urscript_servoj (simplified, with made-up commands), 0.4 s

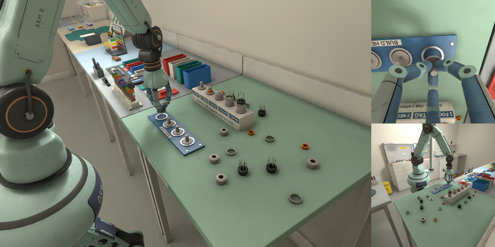R joints -40 22 121 -9 31 -26, 299 270 55, 0 1 -100, 27 96 1, 7, tips 0 -10 146, 10 6 146, -11 6 146. Torso joints 277. Base. Camera 259 -559 497, 13 83 -54, 97 -22 -11
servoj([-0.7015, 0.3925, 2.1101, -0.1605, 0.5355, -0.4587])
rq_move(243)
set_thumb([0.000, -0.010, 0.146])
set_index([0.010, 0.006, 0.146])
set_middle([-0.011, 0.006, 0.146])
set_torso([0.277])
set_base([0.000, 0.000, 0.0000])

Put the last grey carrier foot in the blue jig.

servoj([-0.7053, 0.3862, 2.1223, -0.1656, 0.5293, -0.5010])
rq_move(255)
set_thumb([0.000, -0.003, 0.142])
set_index([0.000, 0.000, 0.140])
set_middle([0.000, 0.000, 0.140])
